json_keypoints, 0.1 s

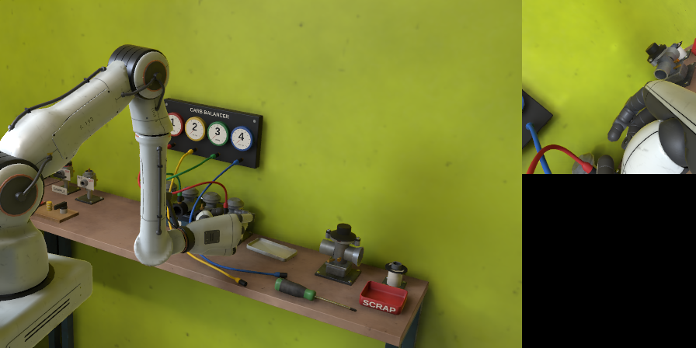R 667 -233 110, 99 14 -10, 15 -99 6, 11, tips 24 43 155, 25 90 157, 9 62 105, -14 58 94, -30 56 85. Base. Camera -765 -673 724, 92 23 -32, 27 -96 7
{"arm": {"points": [548.4, -250.1, 121.7, 664.4, -218.0, 108.8, 668.9, -248.7, 110.6], "thumb": [24.4, 43.4, 154.7], "index": [24.7, 90.0, 156.5], "middle": [9.1, 61.6, 105.3], "ring": [-13.9, 57.6, 93.9], "little": [-30.1, 55.7, 84.7]}, "base": [0.0, 0.0, 0.000]}

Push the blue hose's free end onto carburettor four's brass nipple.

{"arm": {"points": [535.5, -274.4, 140.4, 646.2, -235.4, 111.0, 653.4, -265.1, 114.8], "thumb": [24.4, 43.7, 154.6], "index": [24.6, 89.6, 156.3], "middle": [8.3, 61.3, 105.7], "ring": [-13.9, 57.5, 93.5], "little": [-30.6, 55.9, 84.3]}, "base": [0.1, 0.0, 0.000]}
